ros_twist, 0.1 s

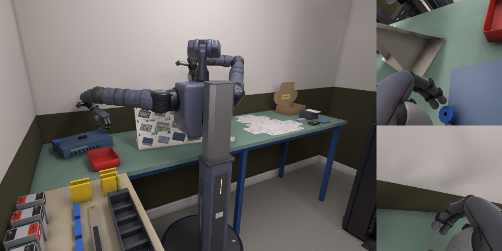R 464 -144 329, 0 0 -100, 86 -50 0, 30, tips 15 24 124, 24 69 125, 6 69 125, -10 40 66, -21 39 60. L 489 479 92, 0 0 -100, 62 78 0, 30, tips 16 -24 124, 23 -69 126, 6 -70 125, -10 -40 64, -22 -40 57. Base. Camera -947 565 547, 86 -42 -31, -44 -90 1

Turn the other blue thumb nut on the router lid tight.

right_twist: {linear: {x: 0.000, y: 0.000, z: 0.000}, angular: {x: 0.00, y: 0.00, z: 0.00}}
right_gripper: {position: 0.030}
right_thumb: {thumb_x: 0.000, thumb_y: 0.000, thumb_z: 0.000}
right_index: {index_x: 0.000, index_y: 0.000, index_z: 0.000}
right_middle: {middle_x: 0.000, middle_y: 0.000, middle_z: 0.000}
right_ring: {ring_x: 0.000, ring_y: 0.000, ring_z: 0.000}
right_little: {little_x: 0.000, little_y: 0.000, little_z: 0.000}
left_twist: {linear: {x: 0.002, y: 0.002, z: 0.112}, angular: {x: 0.00, y: 0.00, z: 0.00}}
left_gripper: {position: 0.031}
left_thumb: {thumb_x: 0.000, thumb_y: 0.000, thumb_z: 0.000}
left_index: {index_x: 0.000, index_y: 0.000, index_z: 0.000}
left_middle: {middle_x: 0.000, middle_y: 0.000, middle_z: 0.000}
left_ring: {ring_x: 0.000, ring_y: 0.004, ring_z: 0.010}
left_little: {little_x: -0.001, little_y: 0.001, little_z: 0.016}
cmd_vel: {linear: {x: 0.001, y: 0.000}, angular: {z: -0.01}}
